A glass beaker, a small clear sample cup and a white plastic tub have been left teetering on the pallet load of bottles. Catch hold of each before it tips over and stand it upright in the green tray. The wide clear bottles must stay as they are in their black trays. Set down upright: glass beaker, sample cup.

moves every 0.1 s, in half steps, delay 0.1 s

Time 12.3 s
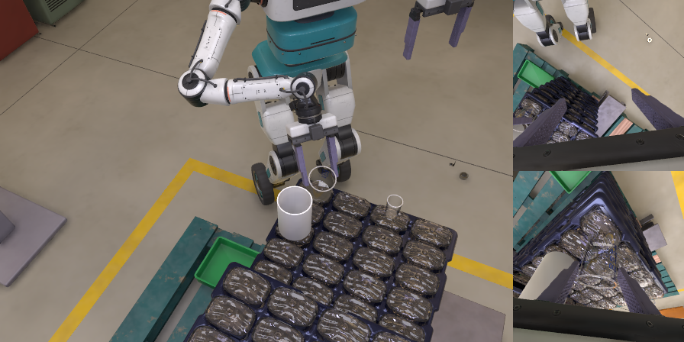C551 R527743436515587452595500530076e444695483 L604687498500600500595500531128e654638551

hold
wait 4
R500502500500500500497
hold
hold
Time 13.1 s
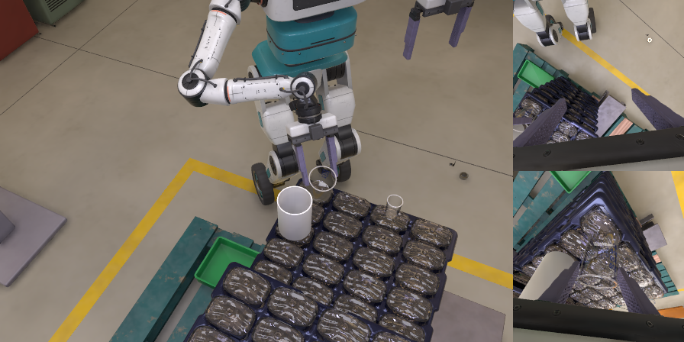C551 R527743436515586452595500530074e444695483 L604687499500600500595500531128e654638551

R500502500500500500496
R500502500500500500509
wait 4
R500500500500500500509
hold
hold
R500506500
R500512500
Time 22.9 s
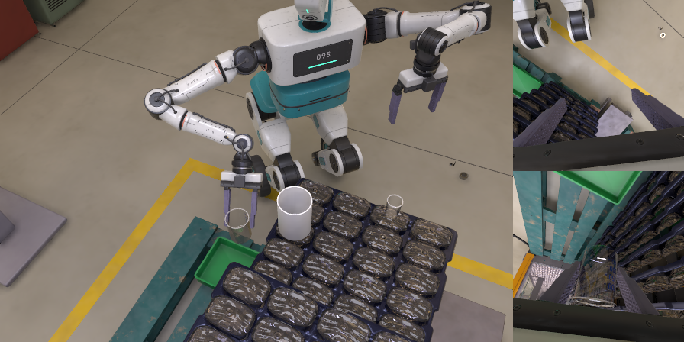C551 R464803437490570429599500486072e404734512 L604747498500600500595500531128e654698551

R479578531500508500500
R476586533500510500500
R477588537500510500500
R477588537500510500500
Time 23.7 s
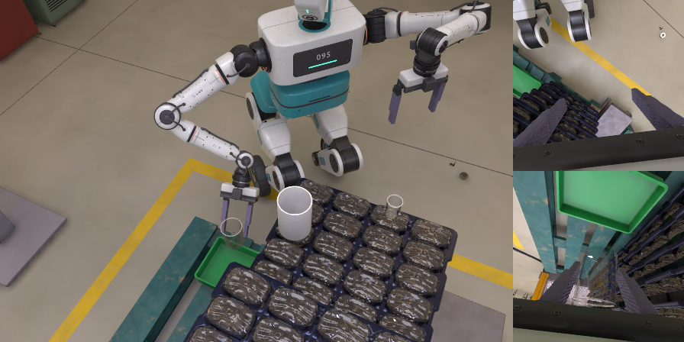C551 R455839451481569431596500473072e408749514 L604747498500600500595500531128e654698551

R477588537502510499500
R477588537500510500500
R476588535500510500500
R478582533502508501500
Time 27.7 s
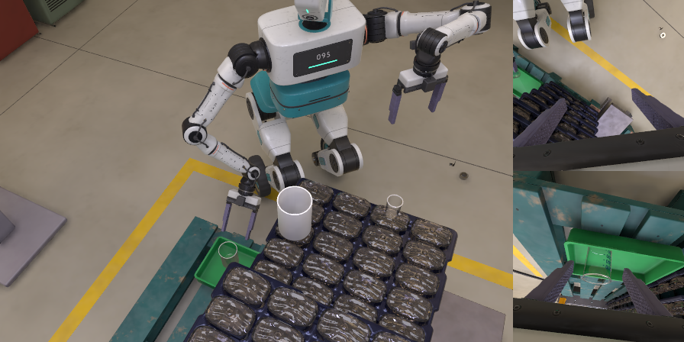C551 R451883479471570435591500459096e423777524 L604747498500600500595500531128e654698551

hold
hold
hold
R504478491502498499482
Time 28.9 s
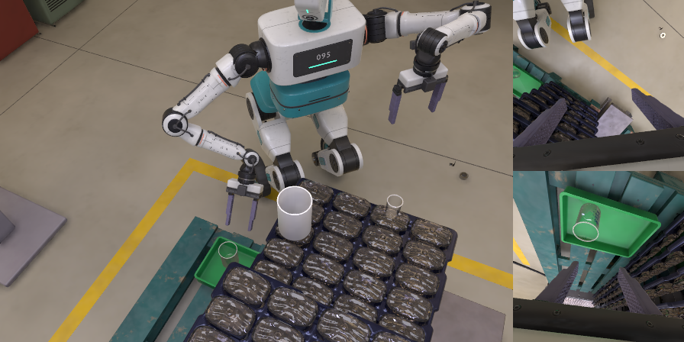C551 R459847464480575436596500471078e410755515 L604747498500600500595500531128e654698551

R521406457504490499500
R520406457504490499500
R521406461506490498500
R522404465506490498500
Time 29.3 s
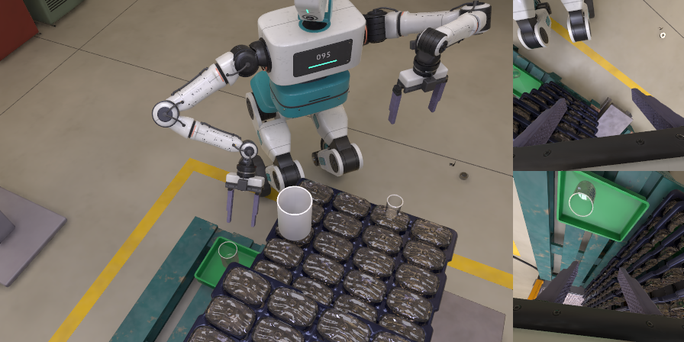C551 R463828456485577438597500477078e407746514 L604747498500600500595500531128e654698551

R522402467504490499500
R521402469504490499500
R522402473506490498500
R523402477506490498500
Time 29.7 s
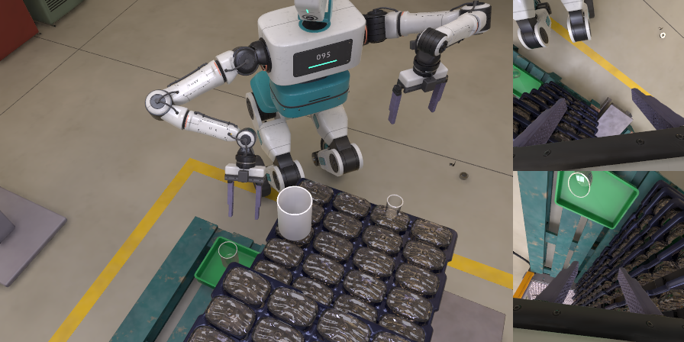C551 R468803448492580440599500486078e404734513 L604747498500600500595500531128e654698551

R523400479504490499500
R522400484504490501500
R524400487506490500500
R528400488506490500500e520494466
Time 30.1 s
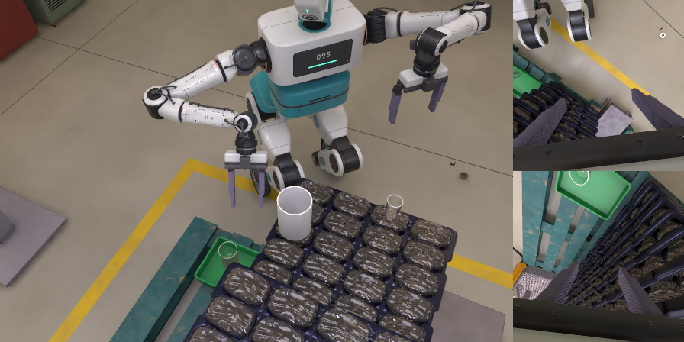C551 R473784445496582443600500493078e405731511 L604747498500600500595500531128e654698551

R530400490506490498500e524498460
R537402490506488498500e536504449
R543406490504486501500e547502437
R551410490504486501500
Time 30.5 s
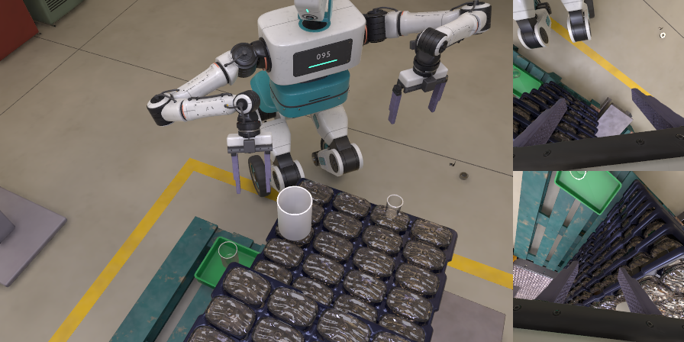C551 R481759443502585447600500504078e413730498 L604747498500600500595500531128e654698551

R560414492504486501500e564476431
R572424491504484501500e560450440
R583436492502482501500e561438450 Le500500500
R594454495502480499500e559442459
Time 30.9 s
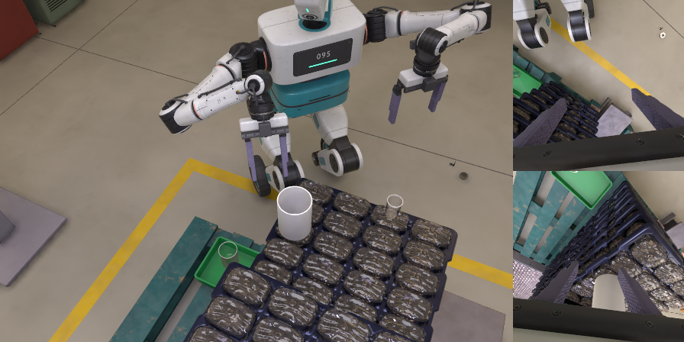C551 R494743441507586450599500515078e424725487 L604747498500600500595500531128e654698551

R602472495500480500500e561442467
R606486492500482500500e568458467
R607494490499482498500
R607500483499480498500
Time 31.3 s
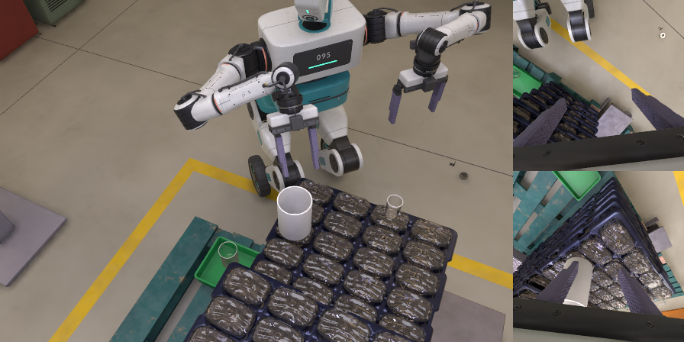C551 R517738439514587453596501529078e438713478 L604747498500600500595500531128e654699551

R608502477498480499500
R607502473499480498500
R603502468499480498500
R602500462498480499500
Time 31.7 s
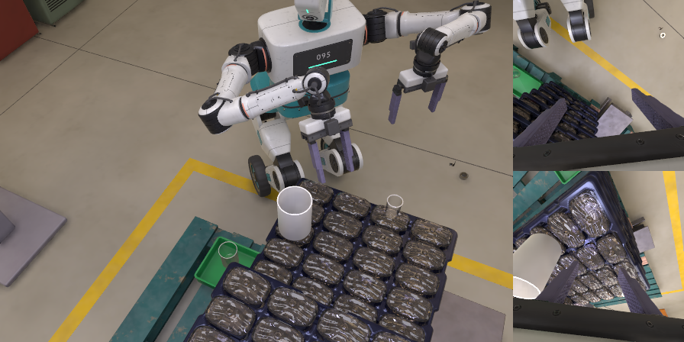C551 R540738434521587456590500543078e457711472 L604747498500600500595500531128e654698551

R601500460498480499500
R595500460499480498500
R587500460499482496500
R568500469497486497500
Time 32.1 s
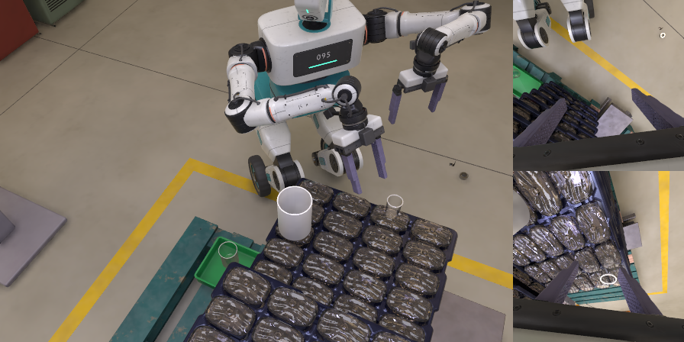C551 R562738425527587460583500556078e476710470 L604747498500600500595500531128e654698551

R546500477498490499500
R522500488
R507500496
hold
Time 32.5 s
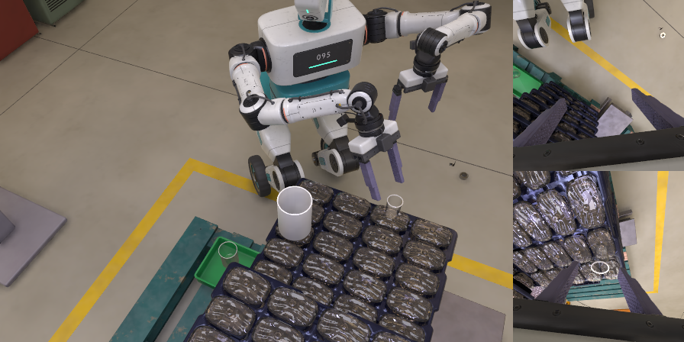C551 R570738421530587461579500561078e486709471 L604747498500600500595500531128e654698551

R499500498
R499502498
R507516496
R516534491
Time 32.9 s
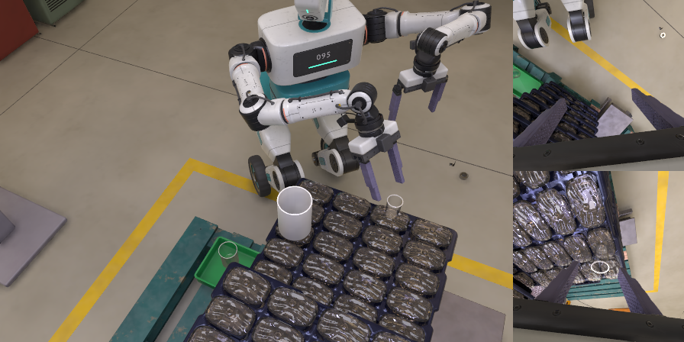C551 R571738421530587461579500561078e486709471 L604747498500600500595500531128e654698551

R522548482
R523554477
R519550480
R514542482
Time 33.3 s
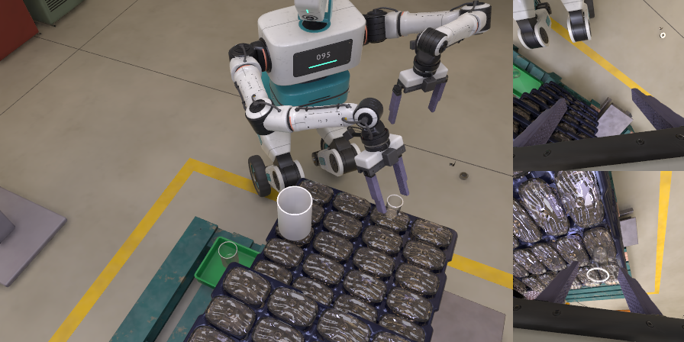C551 R575750416530587461579500561078e490715472 L604747498500600500595500531128e654698551

R513532486
R509524487
R504514493
hold
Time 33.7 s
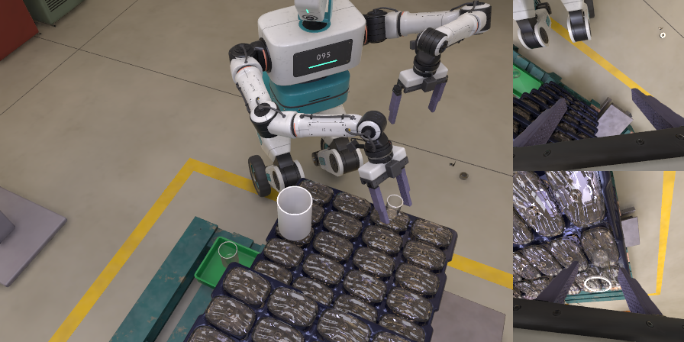C551 R577756413530587461579500561078e492718472 L604747498500600500595500531128e654698551

hold
R500498500500500500460
R500500500500500500460
R501500502500498500460
hold
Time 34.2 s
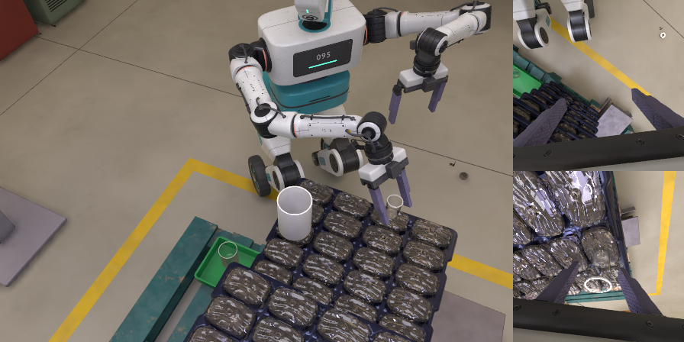C551 R577756413530587461579500561078e492718472 L604747498500600500595500531128e654698551

hold
R500500500500500500475
hold
hold
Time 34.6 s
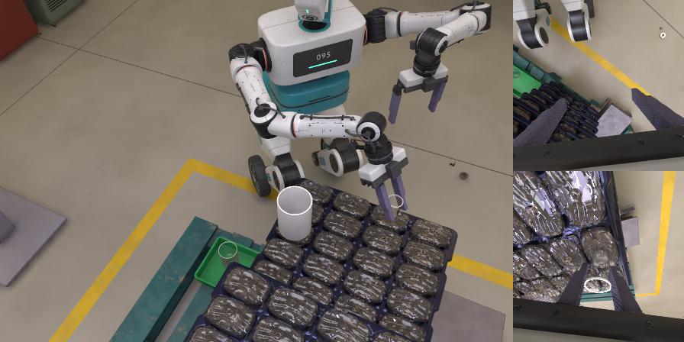C551 R577756414530587461579500561041e492718472 L604747498500600500595500531128e654698551

R500500500500500500495
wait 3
R500484494500500500490
R499468490
R500464492
R500470492
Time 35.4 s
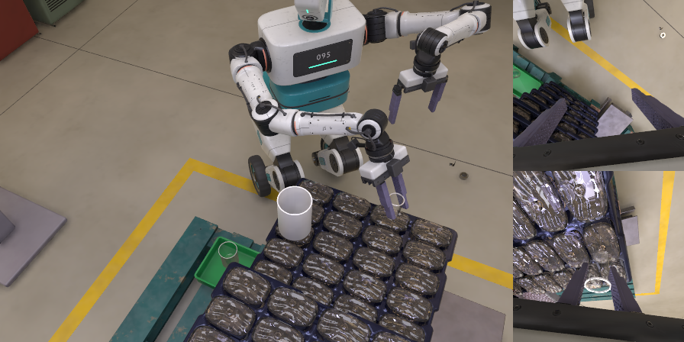C551 R577751412531587461579500562041e493716472 L604747498500600500595500531128e654698551

R500482494
hold
hold
hold
R478500512500506500500
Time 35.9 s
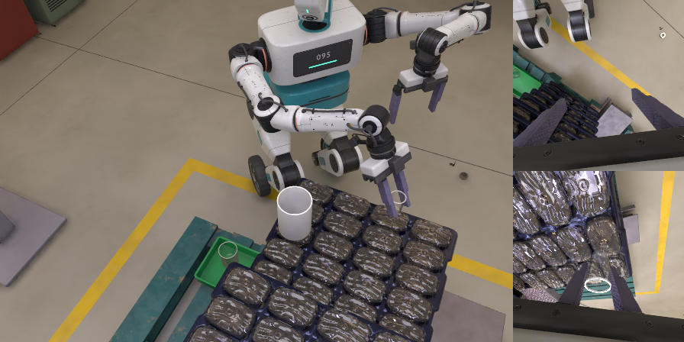C551 R577748411530587461579500561041e495714473 L604747498500600500595500531128e654698551

R453498525500510500500
R429498536499512498500e418510481
R415498546502514499500e409506485
R405498549502516501500e407506492
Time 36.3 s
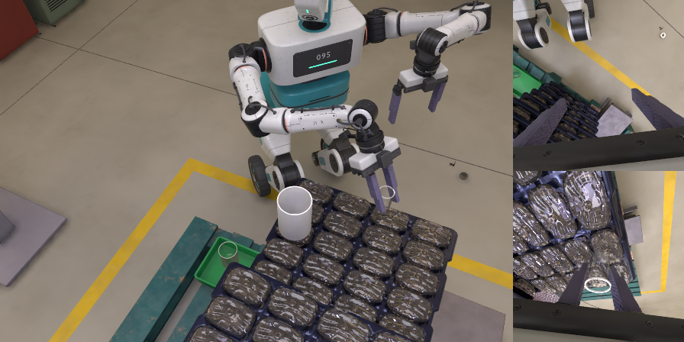C551 R569748416529586458583500556041e483715470 L604747498500600500595500531128e654699551

R401498548502518501500
R399500546502518501500
R398498542502518501500
R396498539502518501500
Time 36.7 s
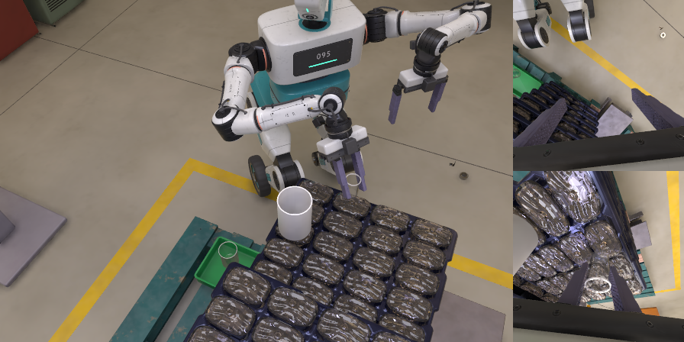C551 R547747427523586454589500545041e463717470 L604747498500600500595500531128e654698552

R395498535502518501500
R392496531502518501500
R391496526502518501500e418494533
R391500519502518501500
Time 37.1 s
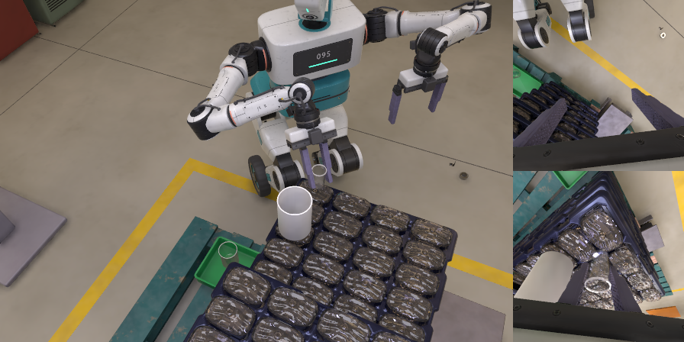C551 R522746436516586452595499531041e440718477 L604747498500600500595500531128e654699551

R390504515502518501500
R395518516502518501500
R401536517502516501500
R414558519501516502500
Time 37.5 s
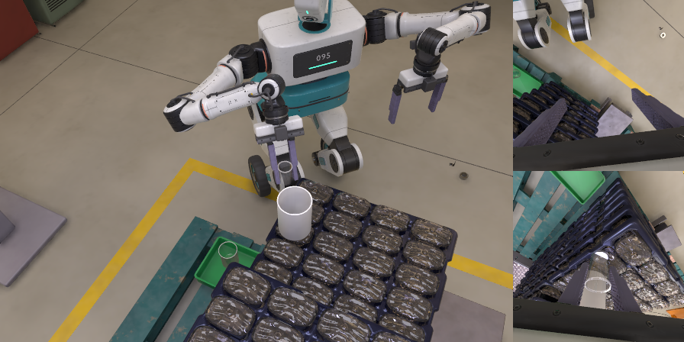C551 R498749440510586450598500518041e422721488 L604747498500600500595500531128e653699551

R431576521501516502500
R451592519500512500500
R468600519502510499500e466512542
R480602518502508499500
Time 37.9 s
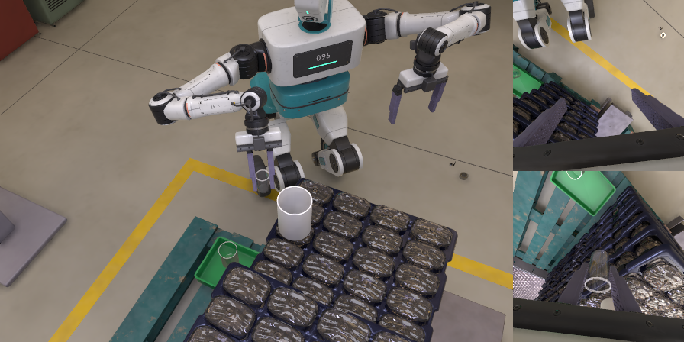C551 R485767445504586450600500508041e411726500 L604747498500600500595500531128e654699551

R488604516500508500500
R489606513500508500500
R489604511500506500500
R488604509500506500500
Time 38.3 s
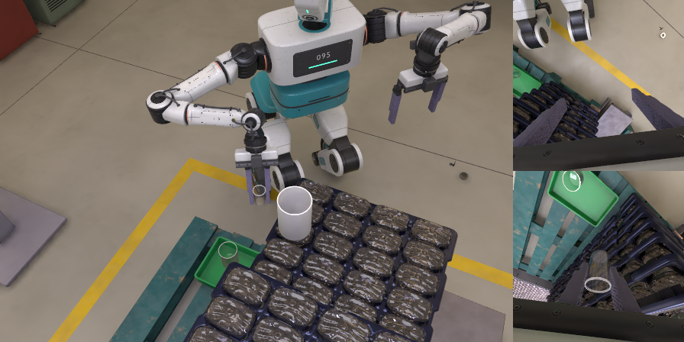C551 R482787448501587450600500502041e409729503 L604747498500600500595500531128e654699551

R490606509500508500500
R491606506500508500500
R489604505500506500500
R488604503500506500500
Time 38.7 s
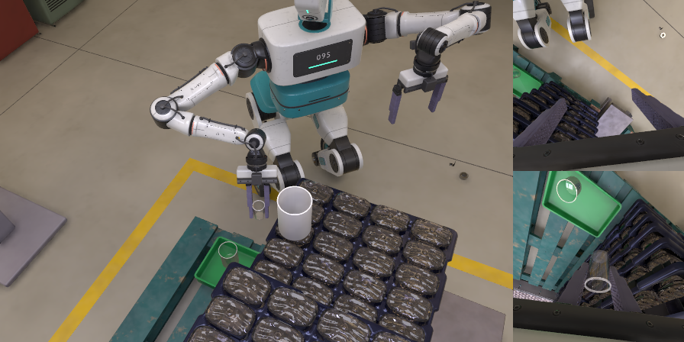C551 R479814449498587450600500496041e411738503 L604747498500600500595500531128e654699551

R490606501499508498500e518536491
R492606500499508498500e522538490
R492604500500506500500e525544491
R490606501500506500500e528548495
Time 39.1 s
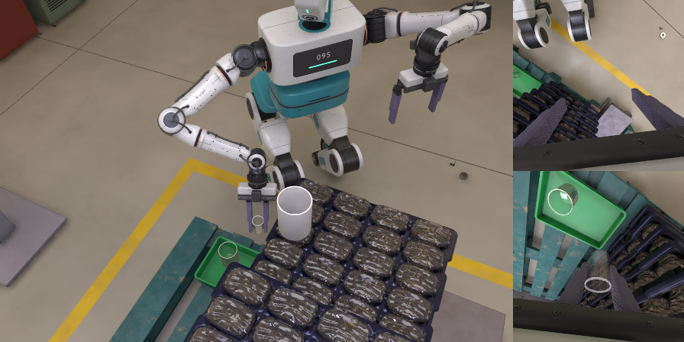C551 R477838450495587450600500490041e416748501 L604747498500600500595500531128e654698551

R491606496500508500500
R491604496500508500500
R491604496500506500500
R491600496500506500500
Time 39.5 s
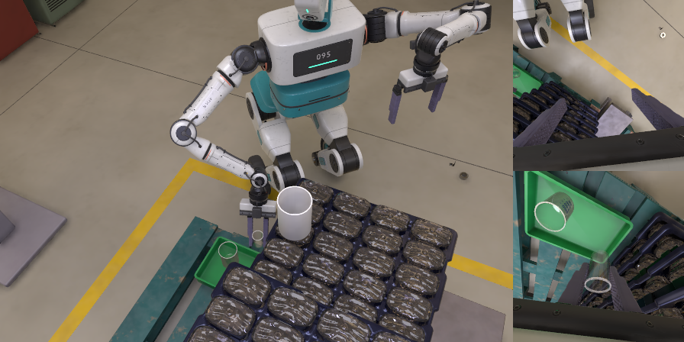C551 R475862449492587451599500485041e424760500 L604747498500600500595500531128e654698551

R491592496500506500500e541546499
R493572496502506499500
R497546497
R498522501500502500500
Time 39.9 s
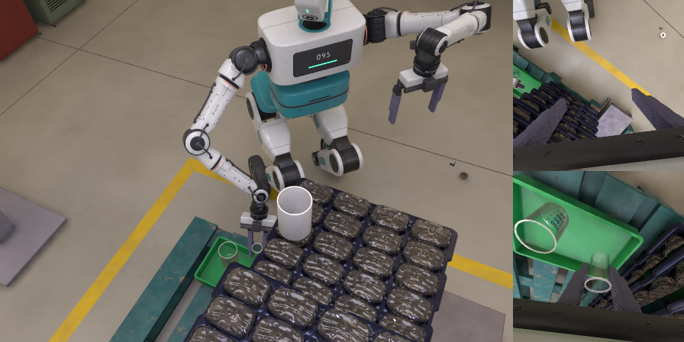C551 R473879448490587451598500481041e430767500 L604747498500600500595500531128e654698551

hold
R500500500
hold
R499504498
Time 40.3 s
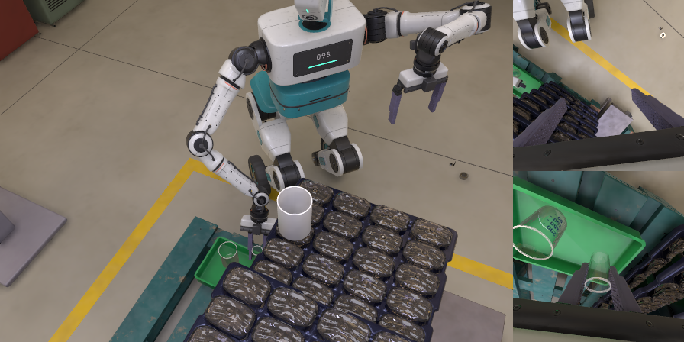C551 R473882448490587451598500480041e432769501 L604747498500600500595500531128e654698551

R500520494
R500542492
R499564490
R499576490
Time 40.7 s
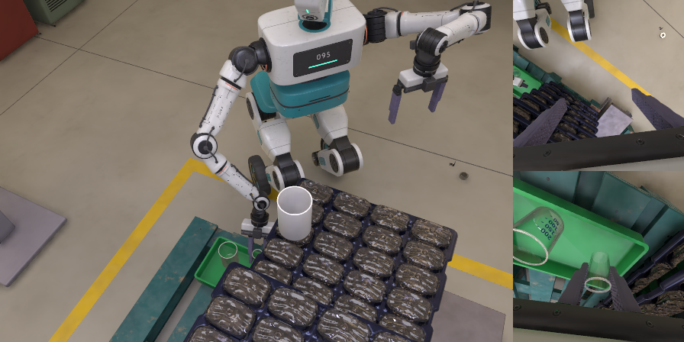C551 R473888447490587451598500480041e435772501 L604747498500600500595500531128e654698551

R500570494
R499556498e548530510
R501538502e535520505
R501524502
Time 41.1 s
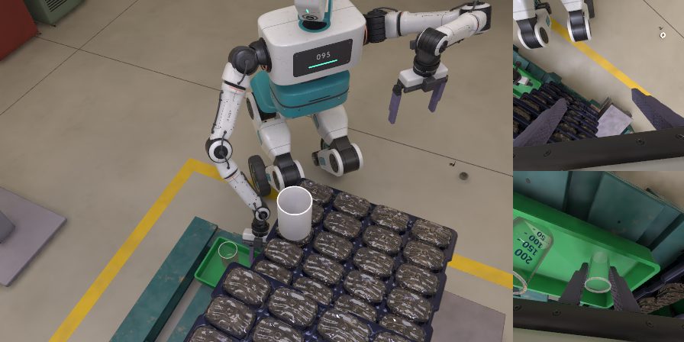C551 R473903445490587451598500480041e447781503 L604747498500600500595500531128e654698551

hold
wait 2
R500502500500500500523
hold
hold
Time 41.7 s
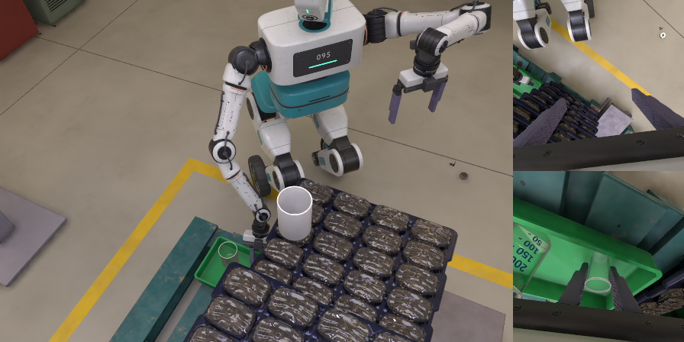C551 R473905446490587451598500480041e449782504 L604747499500600500595500531128e654699551

hold
R500500500
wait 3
R503480512
R504456524
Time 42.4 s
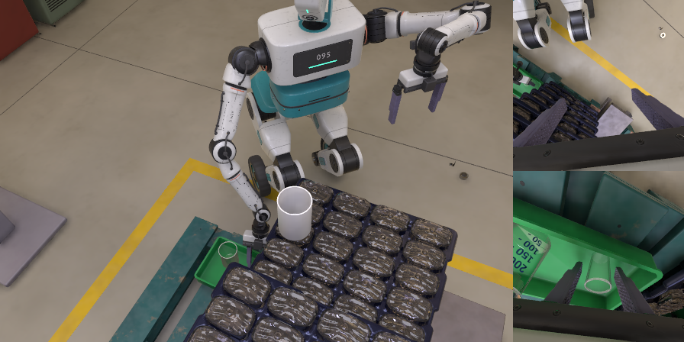C551 R473905446490587451598500480064e449783504 L604747498500600500595500531128e654699551

R503436534
R507422540e434456493
R504410530500498500500e437448490
R502402516e442446491
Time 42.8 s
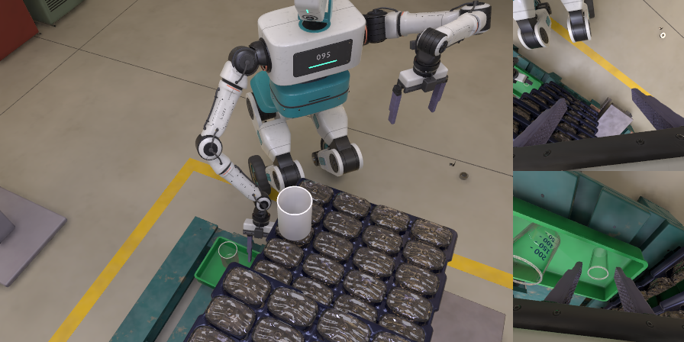C551 R475889454490587451598500481064e433772503 L604747498500600500595500531128e654698551

R499398502500498500500e448442491
R498394492500496500540e452440492
R497392488500496500540e455440494
R497392488500498500540e460442496
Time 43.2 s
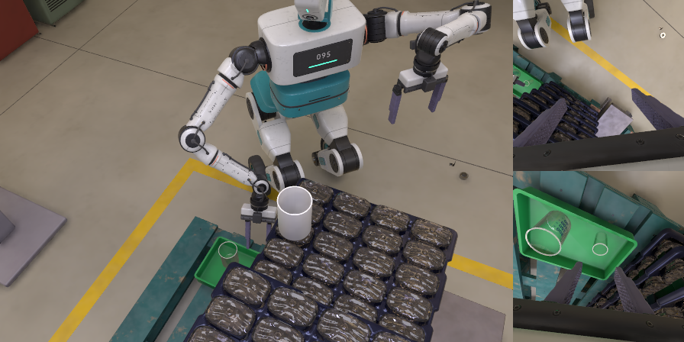C551 R474866454492587451599500483064e422759502 L604747498500600500595500531128e654698551

R497392488500498500540e463442500
R496392486500496500540e468444503
R496394486501496502540e469446506
R497392488499496502525e473448507
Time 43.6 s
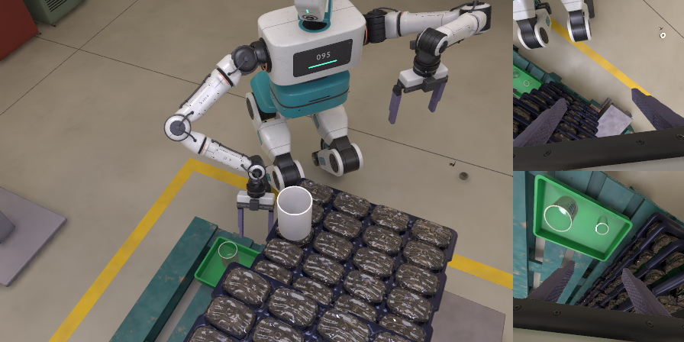C551 R474846452493587451599499485103e416750502 L604747498500600500595500531128e654699551

R497392488e474448509
R497394488500498500500
R497394488500498500500
R497394488500496500500
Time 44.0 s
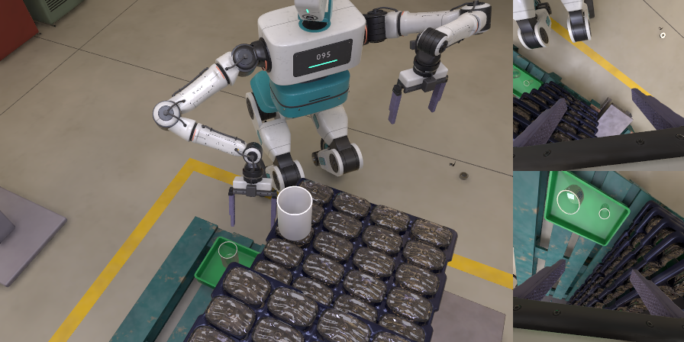C551 R473822450494587450599500487128e410738505 L604747498500600500595500531128e654698551

R497392488
R497394488500498500500
R497394488500496500500
R497394488
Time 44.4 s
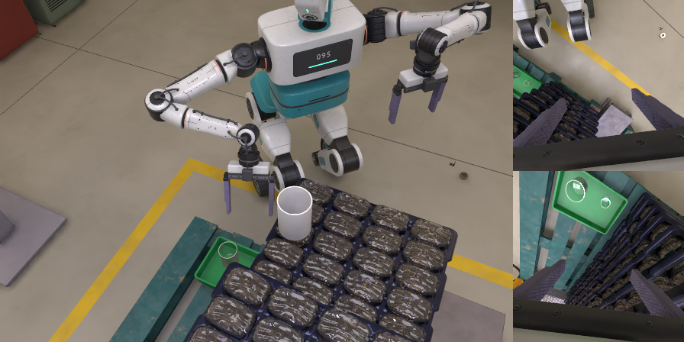C551 R473798448495587450599500490128e406730508 L604747498500600500595500531128e654698551

R497394490500498500500
R499396488501496502500
R499396488
R502396485500496500500
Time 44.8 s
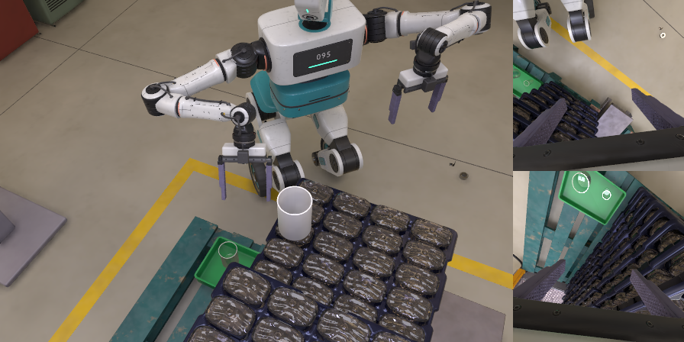C551 R472774445496587450600500493128e406725508 L604747498500600500595500531128e654698551

R508396483500494500500e518482468
R513396480500494500500e530478459 Le500500500
R522400473500494500500
R531404469500490500500
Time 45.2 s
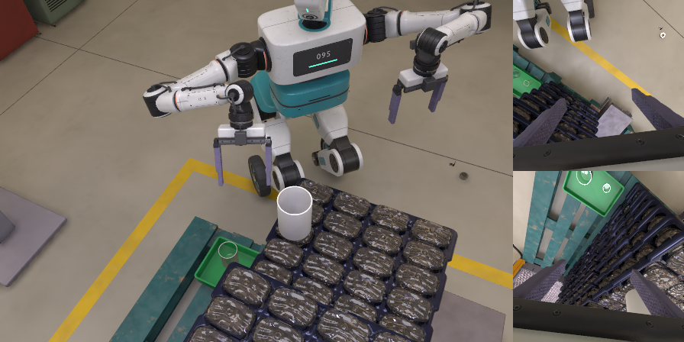C551 R473751442499587450600500497128e410721501 L604747498500600500595500531128e654698551

R544412463498488501500e554466446
R554420456498486501500e556446454
R567434451498484501500e561448457
R575448447498482501500e562450462
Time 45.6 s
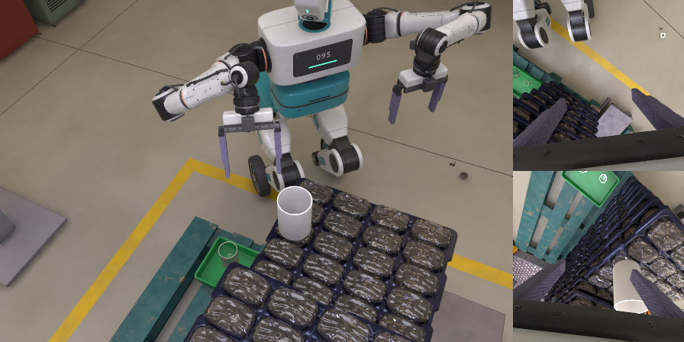C551 R483731434503587451600500506128e422714489 L604747498500600500595500531128e654698551

R580464445498482501500e558458470
R577476448498482499500
R564490460498486499500
R544498471498490499500
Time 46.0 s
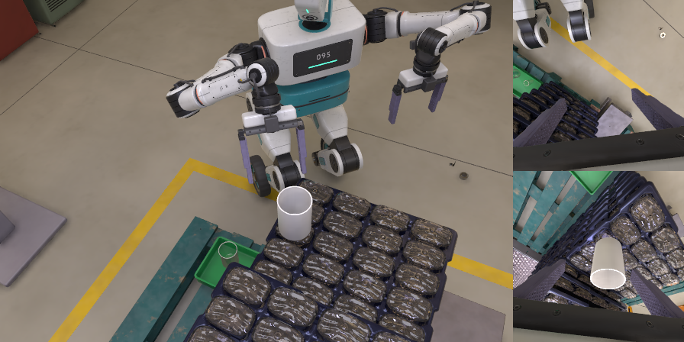C551 R501722421510587452598500521128e438704480 L604747498500600500595500531128e654698551

R521500486
R507502494
hold
hold
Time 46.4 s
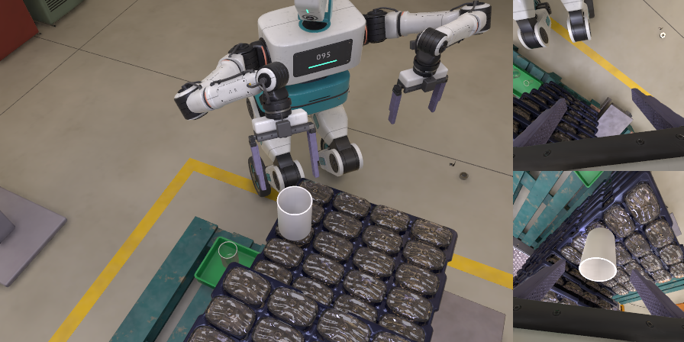C551 R505722418512587452597500524128e440704479 L604747498500600500595500531128e654698551

R503520489
R506542476
R509562464
R512568459
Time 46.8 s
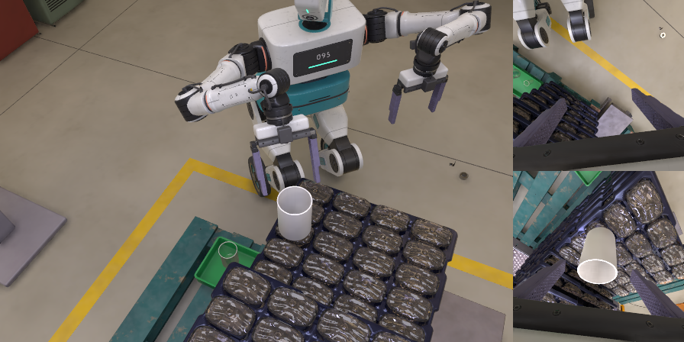C551 R506728414512587451597500524128e441708478 L604747498500600500595500531128e654698551

R510564462
R508552469e505518495
R508540477e503510497
R506532484
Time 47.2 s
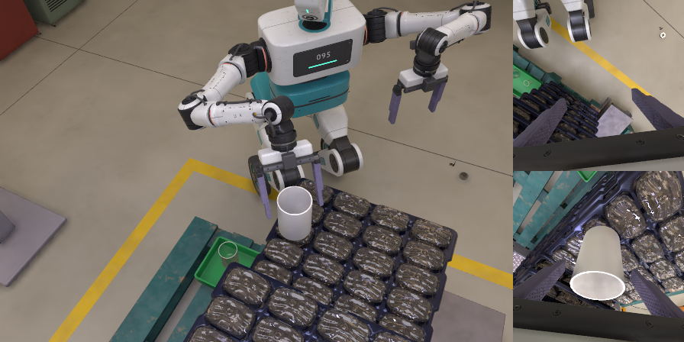C551 R508740407512587452597500524128e442712477 L604747498500600500595500531128e654698551

R504518491
hold
R500500500
R498500501500500500460
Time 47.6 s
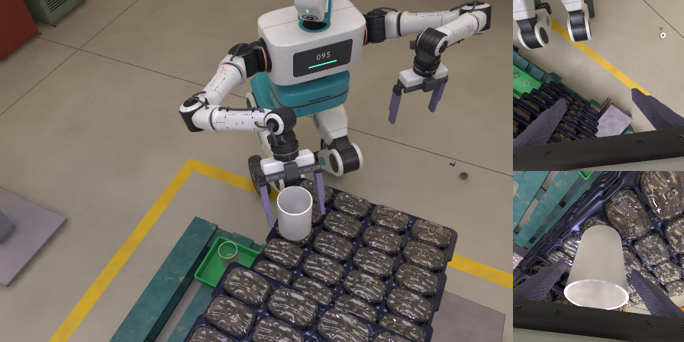C551 R509744405512586451597500524128e442713476 L604747498500600500595500531128e654699551

R498500501500500500460
R500500500500500500460
R500500500500500500467
hold
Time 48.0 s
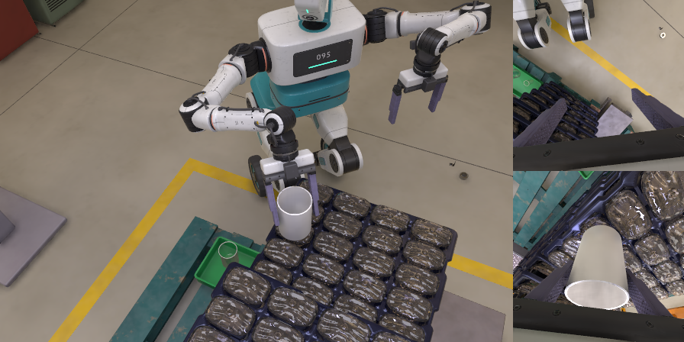C551 R509744405512586451597500524088e442713476 L604747498500600500595500531128e654698551

R500500500
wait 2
R505484495500500500490
R508468492
R508462492
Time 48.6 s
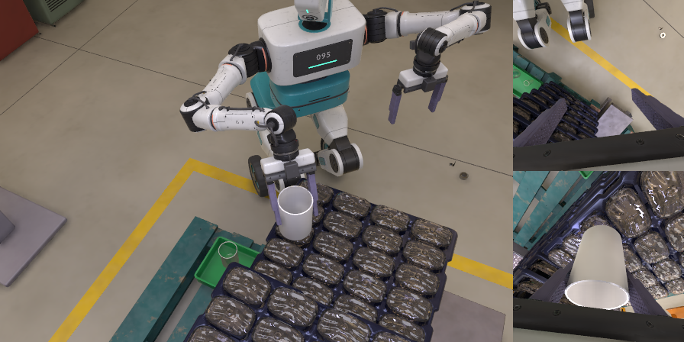C551 R509742404512587452597500524088e443713476 L604747498500600500595500531128e654699551

R506468492
R503482495
hold
hold
